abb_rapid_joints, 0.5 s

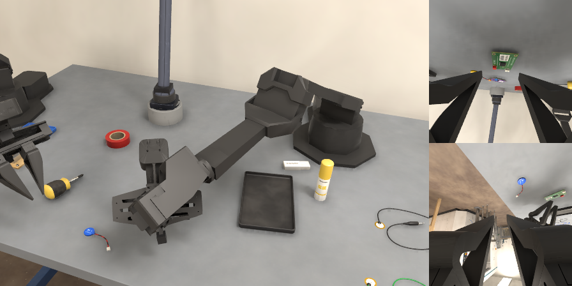R joints 36 19 100 47 23 -60, 477 -98 965, 39 63 -67, -85 53 0, 18. L joints 34 62 36 37 113 -125, 401 101 889, -72 -19 -67, 26 -97 -1, 52. Camera 906 278 1392, -82 -12 -56, -15 99 1
T_ROB_R: MoveAbsJ [35.9,18.6,99.7,46.7,22.5,-59.9], vmax, fine, tool0;
T_ROB_R: g_MoveTo 17.7;
T_ROB_L: MoveAbsJ [34.1,61.8,36.5,37.5,113.0,-125.4], vmax, fine, tool0;
T_ROB_L: g_MoveTo 52.0;

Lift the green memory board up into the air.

T_ROB_R: MoveAbsJ [36.7,17.0,101.0,39.4,19.3,-49.8], vmax, fine, tool0;
T_ROB_L: MoveAbsJ [34.4,63.2,34.6,37.5,113.3,-125.4], vmax, fine, tool0;
T_ROB_L: g_MoveTo 52.2;
